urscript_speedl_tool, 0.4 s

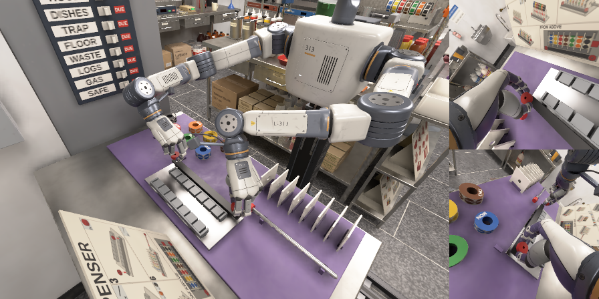R -146 493 548, 0 100 0, 81 0 -58, 20, tips 15 28 124, 23 62 125, 6 65 125, -10 42 56, -22 42 51. L 49 493 347, 0 100 0, -33 0 95, 21, tips 15 -28 124, 24 -63 125, 6 -64 125, -10 -43 55, -22 -42 50. Base. Camera 568, 2 65 76, 100 -4 0

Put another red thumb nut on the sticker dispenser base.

speedl(in_tool([0.003, 0.002, 0.013, 0.00, 0.00, 0.00]), a=5) # right
rq_move(240) # right
set_thumb([0.000, 0.000, 0.000]) # right
set_index([0.000, 0.000, 0.000]) # right
set_middle([0.000, 0.000, 0.000]) # right
set_ring([0.000, 0.000, 0.000]) # right
set_little([0.000, 0.000, 0.000]) # right
speedl(in_tool([-0.001, 0.000, 0.014, 0.00, 0.00, -0.01]), a=5) # left
rq_move(239) # left
set_thumb([-0.003, 0.001, 0.000]) # left
set_index([0.000, 0.000, 0.000]) # left
set_middle([0.000, 0.000, 0.000]) # left
set_ring([0.000, 0.000, 0.000]) # left
set_little([0.000, 0.000, 0.000]) # left
set_base([0.000, 0.000, 0.000])
